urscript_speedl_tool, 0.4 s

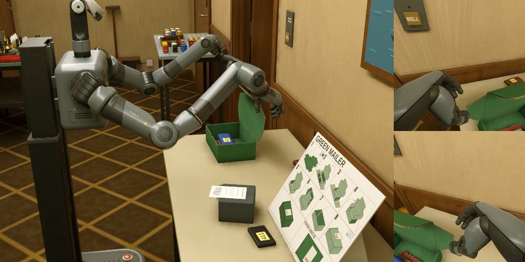R 246 567 1680, -17 83 52, 98 8 18, 39, tips 17 19 124, 26 75 124, 6 75 125, -15 75 121. L 174 562 2066, 5 84 -55, -97 -8 -22, 39, tips 17 -19 123, 26 -74 124, 6 -75 124, -15 -75 121. Base. Camera 1605, -1 36 93, 100 2 0

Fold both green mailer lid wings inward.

speedl(in_tool([0.012, 0.014, 0.122, 0.05, -0.01, 0.03]), a=5) # right
rq_move(193) # right
set_thumb([0.000, 0.017, 0.000]) # right
set_index([-0.002, -0.021, 0.000]) # right
set_middle([0.000, -0.018, 0.000]) # right
set_ring([0.001, -0.017, 0.000]) # right
speedl(in_tool([0.013, -0.014, 0.124, -0.05, 0.01, -0.04]), a=5) # left
rq_move(202) # left
set_thumb([0.001, -0.026, -0.002]) # left
set_index([-0.001, 0.020, -0.001]) # left
set_middle([0.000, 0.015, 0.001]) # left
set_ring([0.001, 0.018, 0.000]) # left
set_base([0.000, 0.000, 0.000])
